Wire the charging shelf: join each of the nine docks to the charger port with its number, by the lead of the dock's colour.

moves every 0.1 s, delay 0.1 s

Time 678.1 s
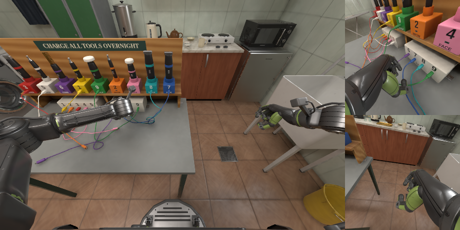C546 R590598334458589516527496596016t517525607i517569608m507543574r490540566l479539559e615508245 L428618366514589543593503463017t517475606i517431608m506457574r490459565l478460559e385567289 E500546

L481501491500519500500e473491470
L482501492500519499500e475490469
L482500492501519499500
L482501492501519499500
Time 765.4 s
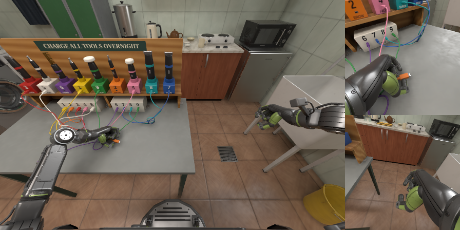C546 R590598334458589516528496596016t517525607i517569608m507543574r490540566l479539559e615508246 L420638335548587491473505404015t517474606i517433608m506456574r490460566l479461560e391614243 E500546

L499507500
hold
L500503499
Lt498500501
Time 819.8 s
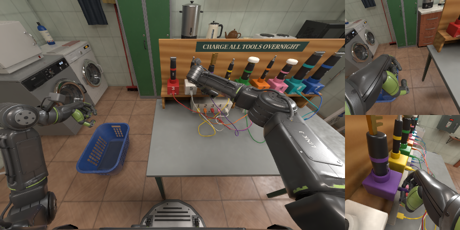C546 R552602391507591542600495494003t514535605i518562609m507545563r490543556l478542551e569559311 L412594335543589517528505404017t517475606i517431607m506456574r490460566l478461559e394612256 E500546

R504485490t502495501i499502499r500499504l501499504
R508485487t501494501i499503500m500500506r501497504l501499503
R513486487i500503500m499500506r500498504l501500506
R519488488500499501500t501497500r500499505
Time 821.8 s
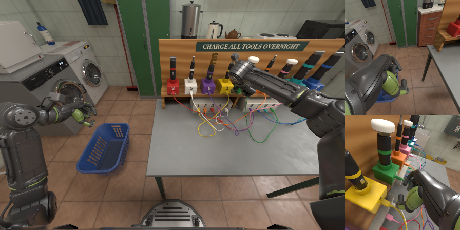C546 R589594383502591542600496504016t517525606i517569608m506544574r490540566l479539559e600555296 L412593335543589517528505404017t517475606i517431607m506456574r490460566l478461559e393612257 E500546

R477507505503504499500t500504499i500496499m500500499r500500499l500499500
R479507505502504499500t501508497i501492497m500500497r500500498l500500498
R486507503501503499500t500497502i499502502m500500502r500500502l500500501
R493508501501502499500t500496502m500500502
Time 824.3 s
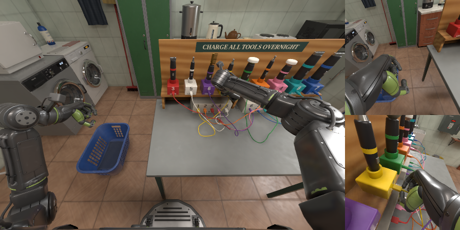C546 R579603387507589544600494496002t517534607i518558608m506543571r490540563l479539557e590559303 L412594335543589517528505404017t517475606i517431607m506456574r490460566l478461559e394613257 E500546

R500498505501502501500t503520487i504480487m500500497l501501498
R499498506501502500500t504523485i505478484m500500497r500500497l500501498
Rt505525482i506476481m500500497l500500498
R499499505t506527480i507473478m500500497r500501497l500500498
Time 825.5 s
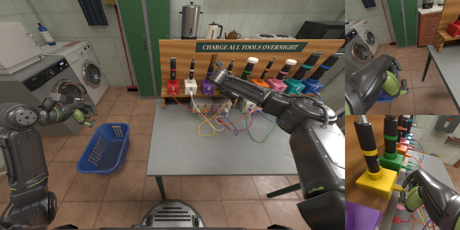C546 R579603388510589544599494491002t515536606i518560608m506545562r490542556l478542551e588560305 L412594336543588517528505404017t517475606i517431607m506456574r490460566l478461559e394613258 E500546

R499500510
R500500510501500501500
R500500510
hold
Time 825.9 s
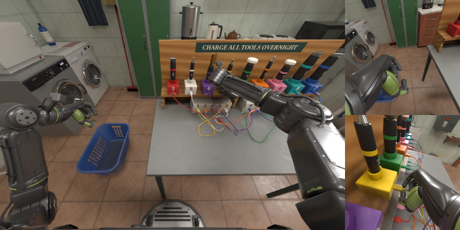C546 R578603389510589544599494489001t515537606i518561608m506545562r490542556l478542551e587560306 L412594336543588517528505404017t517475606i517431607m506456574r490460566l478461559e394613258 E500546

hold
R500501510500500500500
R499501511
R500501512501500500500
R500501513501501500500
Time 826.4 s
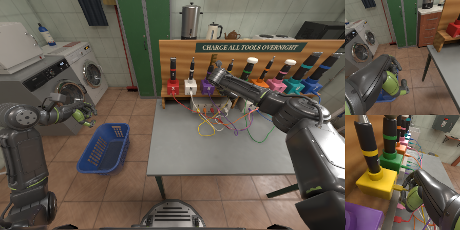C546 R578603390511589544599494488002t514537605i518562608m506545562r490542556l478542551e585560307 L412594336543588517528505404017t517475606i517431607m506456574r490460566l478461559e394613258 E500546

R500501512
Rt507525481r500501500
hold
hold
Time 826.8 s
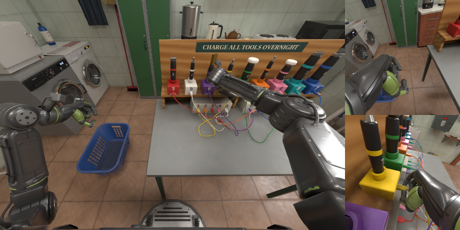C546 R578604391511589544599494487000t514539603i518563608m506545562r490543556l478542551e584560307 L412594335543588517528505404017t517475606i517431607m506456574r490460566l478461559e394613258 E500546

hold
R500499504
R500499503
R500499501
R500498499
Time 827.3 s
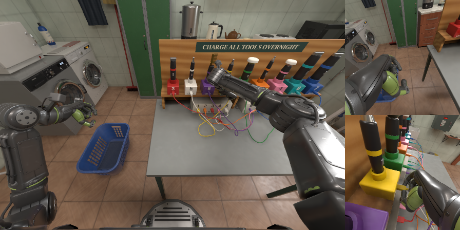C546 R578604390511589544599494487000t514539603i518563608m506545562r490543556l478542551e584560306 L412594335543589517528505404017t517475606i517431607m506456574r490460566l478461559e394613257 E500546

R500498498500500500500
R500499498
hold
R500498498
hold
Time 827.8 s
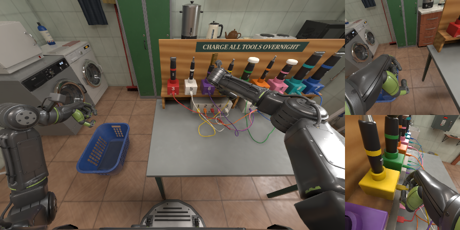C546 R578604389511589544599495487000t515538604i518562608m506545562r490543556l478542551e585560305 L412594335543589517528504404017t517475606i517431607m506456574r490460566l478461559e394613256 E500546

hold
R499499498t503514492i504481490
Rt500500499i500499500
R498499499t500498500i500502500
R497498499t500500499i500501500
R498494496t500498500i500502500
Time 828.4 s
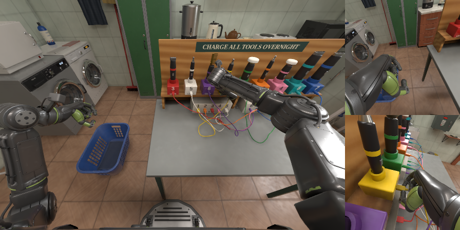C546 R578603389511589544599494487003t515537604i518564609m506545562r490543556l478542551e585560305 L412594335543589517528505404017t517475606i517431607m506456574r490460566l478461559e393613256 E500546

R499489493t500496500i500503499
R500486489t501492501i500504498m500499505r500499502l501498502
R501486486t501493502m500498507r500498506l501497503
R502487485t502495502i500500499m500499508r500499504l500498505
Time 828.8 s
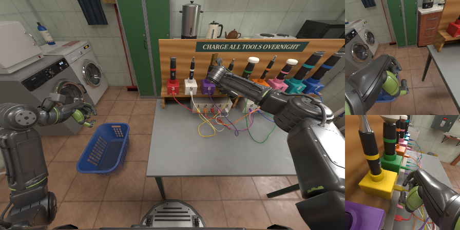C546 R577599386511589545599494487010t516531604i517568608m506544565r490542557l479541552e588558304 L412594335543589517528505404017t517475606i517431607m506456574r490460566l478461559e394613256 E500546

R501489486i500498500m500500506r500499503e509492496
R501493491t501498501m500500505r500500502l500500502e505493498
Rl501500502e501500499
Rr500500502
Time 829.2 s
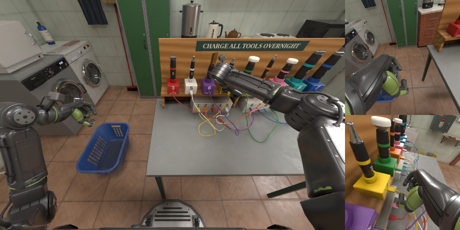C546 R577594382511589545599494487013t517528606i517567608m506544573r490541562l478539556e591555303 L412593335543588517528505404017t517475606i517431607m506456574r490460566l478461559e393611257 E500546

Rr500500502l501500502
R501501497t499494500i499506500r500500502
R506498490500498500500t499492500i499508500r500500502l500500502
R511497481500496501500
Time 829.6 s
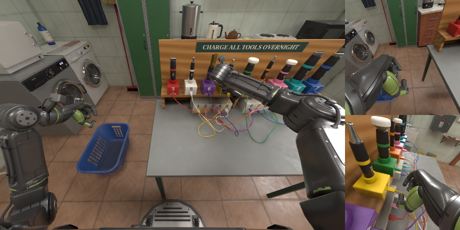C546 R578596381511589544599494487017t517524606i517570608m506543574r490541564l479539558e593557301 L412594335543589517528504404017t517475606i517431607m506456574r490460566l478461559e394613256 E500546

R516496474500495501500r500499501
R518495471500495501500r500499501
R515496474500495501500e526497478
R511497481500496501500e519496483 Le499501503
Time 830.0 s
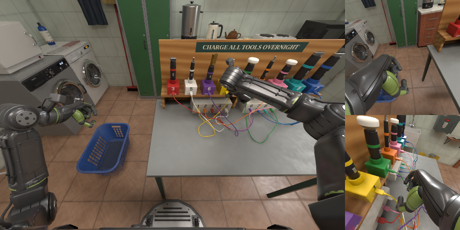C546 R584594370506589545600496494025t516519606i516575608m506543574r490540566l478539560e605557292 L412594335543589517528505404017t517475606i517431607m506456574r490460566l478461559e394613256 E500546

R506498490
hold
R500498499
hold
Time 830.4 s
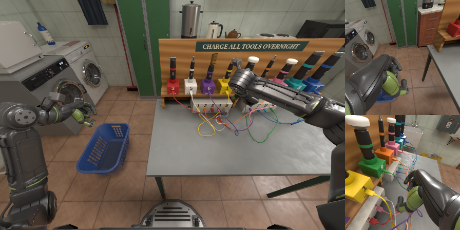C546 R586593367505589545600496497025t516519606i516575608m506543574r490540566l478539560e608555289 L412593335543589517528505404017t517475606i517431607m506456574r490460566l478461559e393612257 E500546

hold
Rt501498504i499503506
R500499499t502491513i498512514
Rt500480517i498523516
Rt500473512i500526509
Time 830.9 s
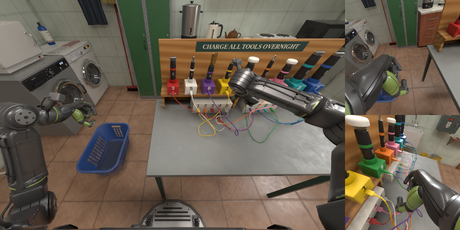C546 R586593367505589545600496497035t518514615i515583619m506543574r490540566l478539560e608556289 L412593335543589517528505404017t517475606i517431607m506456574r490460566l478461559e393612257 E500546

Rt499478504i501516502
Rt498488499i501507499
Rt498495499
hold
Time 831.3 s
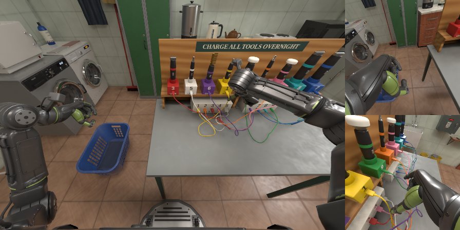C546 R586593367505589545600496497070t516489623i515605624m506543574r490540566l478539560e608556289 L412594335543589517528505404017t517475606i517431607m506456574r490460566l478461559e393612257 E500546

hold
Rt500511502i500494502
Rt500516502i500488502
Rt500515501
Rt500510500i500488500
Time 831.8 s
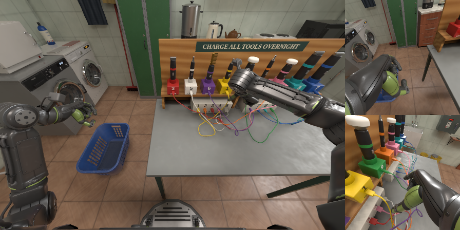C546 R586593367505589545600496497055t515500625i515597626m506543574r490540566l478539560e608556289 L412594335543589517528505404017t517475606i517431607m506456574r490460566l478461559e393612257 E500546

Rt500509499i500490499
Rt500512500i500490500
Rt500512500i500488500
Rt500511500i500487500
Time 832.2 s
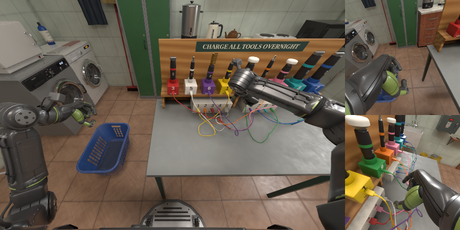C546 R586593367505589545600496497036t515512625i515584625m506543574r490540566l478539560e608556289 L412594335543589517528505404017t517475606i517431607m506456574r490460566l478461559e393612257 E500546

Rt500509500i500488500
Rt500508500
Rt500502500i500495500
Rt500503500i500496500
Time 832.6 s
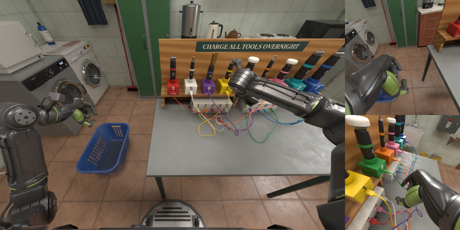C546 R586593367505589545600496497019t515523625i515571626m506543574r490540566l478539560e608556289 L412594335543589517528505404017t517475606i517431607m506456574r490460566l478461559e393612257 E500546

Rt500505499i500494499
Rt502520495i503481495m500500498r500501498l500501498
Rt501507499i501493499m500501500r500500499l501500500
Rt500496501i499504501m500500501r500500501
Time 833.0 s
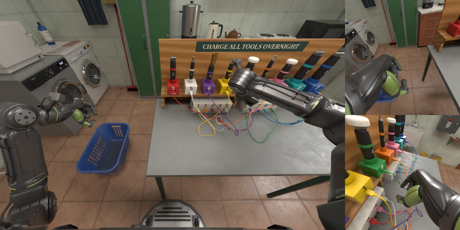C546 R586593367505589545600496497001t516535622i517558623m506543573r490541565l478539559e608556289 L412594335543589517528505404017t517475606i517431607m506456574r490460566l478461559e393612257 E500546

Rr500500501l500500501
Rr500500501
hold
R500501499
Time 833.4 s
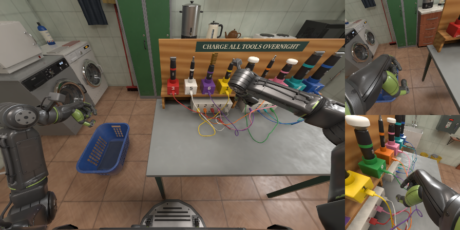C546 R586593367505589545600496497013t515527624i515566625m506543574r490540566l478539560e608556289 L412594335543589517528505404017t517475606i517431607m506456574r490460566l478461559e393612257 E500546

R501509499
R502517499
R503522499
R502523500
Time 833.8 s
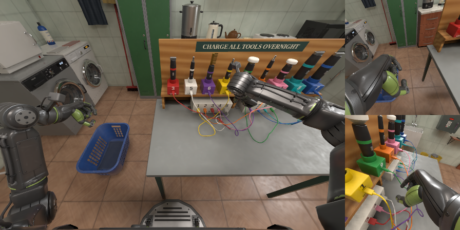C546 R586599367505589545600496497014t515526624i515567625m506543574r490540566l478539560e608559289 L412594335543589517528505404017t517475606i517431607m506456574r490460566l478461559e393612257 E500546

R500522501
R497520502
R495518503
R494517505e492505507
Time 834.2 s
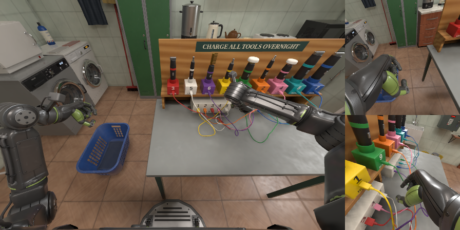C546 R586609368505589545600496497014t515526624i515567625m506543574r490540566l478539560e607563290 L412593335543589517528505404017t517475606i517431607m506456574r490460566l478461559e393612257 E500546

R494516505e492504507
R495514504
R497508502
hold
